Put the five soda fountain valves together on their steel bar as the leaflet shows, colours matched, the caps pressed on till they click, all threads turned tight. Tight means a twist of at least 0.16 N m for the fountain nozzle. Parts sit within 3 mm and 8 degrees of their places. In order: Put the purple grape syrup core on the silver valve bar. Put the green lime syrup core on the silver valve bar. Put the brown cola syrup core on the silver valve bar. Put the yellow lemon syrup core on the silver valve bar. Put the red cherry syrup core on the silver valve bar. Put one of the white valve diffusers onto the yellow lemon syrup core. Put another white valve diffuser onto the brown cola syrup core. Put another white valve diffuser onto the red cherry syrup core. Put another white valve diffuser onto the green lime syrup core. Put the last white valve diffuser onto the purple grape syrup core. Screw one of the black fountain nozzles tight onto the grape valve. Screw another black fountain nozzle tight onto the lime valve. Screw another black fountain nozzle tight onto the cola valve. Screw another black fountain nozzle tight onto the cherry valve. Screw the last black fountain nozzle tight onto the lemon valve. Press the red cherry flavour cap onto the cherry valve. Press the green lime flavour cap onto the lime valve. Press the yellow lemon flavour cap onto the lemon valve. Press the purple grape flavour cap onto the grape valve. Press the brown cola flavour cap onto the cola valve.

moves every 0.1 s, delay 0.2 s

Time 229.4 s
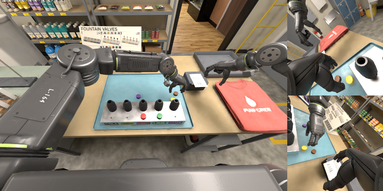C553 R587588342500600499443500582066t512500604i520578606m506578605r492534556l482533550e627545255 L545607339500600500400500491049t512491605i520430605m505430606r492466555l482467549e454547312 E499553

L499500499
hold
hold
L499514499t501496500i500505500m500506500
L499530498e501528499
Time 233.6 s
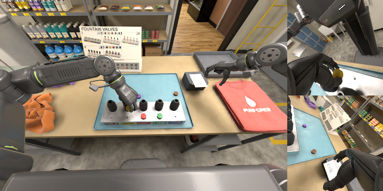C553 R588588343500600500443500582066t512500604i520578606m506578605r492534556l482533550e628545255 L482601307501600501424500565020t513478604i520445605m506445605r492465547l482465543e398555295 E499553

L497513498
hold
hold
hold
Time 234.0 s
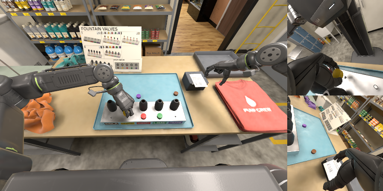C553 R588588343500600500443500582066t512500604i520578606m506578605r492534556l482533550e627545255 L480607306500600500426500567020t513478604i520445605m506445605r492465547l482465543e397557294 E499553

hold
L499510498
L500520498
L500521498
L500514498
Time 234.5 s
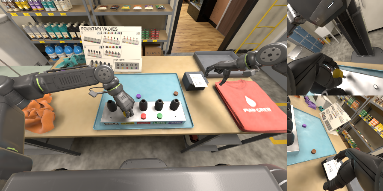C553 R588588343500600500443500582066t512500604i520578606m506578605r492534556l482533550e627545255 L480610306500600500426500567020t513478604i520445605m506445605r492465547l482465543e398559294 E499553

L499509499
L499506499
L499504499
hold
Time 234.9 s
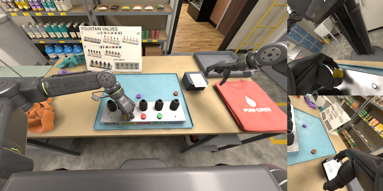C553 R588588343500600500443500582066t512500604i520578606m506578605r492534556l482533550e627545255 L480615306500600500426500567020t513478604i520445605m506445605r492465547l482465543e398561293 E499553

hold
hold
L500504499t502483495i499509498m499508497r500499500
L499507499t503473490i498514496m499513494
L499509499t504470488i498515495m499515493
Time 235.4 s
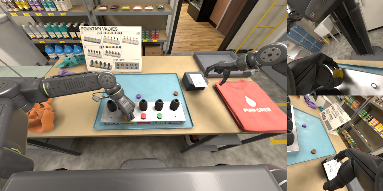C553 R588588343500600500443500582066t512500604i520578606m506578605r492534556l482533550e627545255 L480615306500600500426500567020t513478604i520445605m506445605r492465547l482465543e398561293 E499553

L499507499i498515495
L499507499m500514495
Lt503473489i497513495m500512495
L499503499t502474490i497511496m500511496
